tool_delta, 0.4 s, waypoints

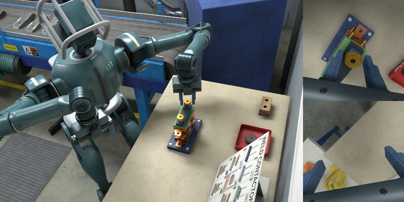R -270 799 644, 0 100 0, 80 0 60, 110. L 51 905 923, 0 100 0, 100 0 -2, 37. Base. Camera 1076, -8 69 72, 99 11 0

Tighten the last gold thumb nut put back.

R500500500 L500500500500500405500 B500500500
